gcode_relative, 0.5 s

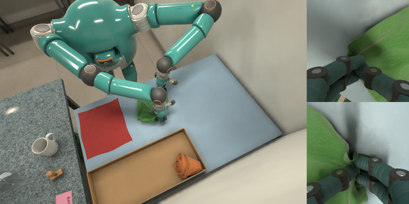R 500 211 19, 3 1 -100, 98 20 3, 0, tips 0 -9 146, 12 4 147, -12 4 147. L 336 261 56, -14 -4 -99, 75 -65 -8, 0, tips 0 5 144, 12 2 144, -12 -4 146. Base. Camera 804 137 833, -44 7 -89, 25 97 -5

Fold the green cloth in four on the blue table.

T1 G91 G1 X6.8 Y-19.0 Z64.0 A1.4 B1.0 C-8.6 S0.4
T2 G91 G1 X15.5 Y6.7 Z36.8 A0.6 B-5.6 C-9.9 S0.0
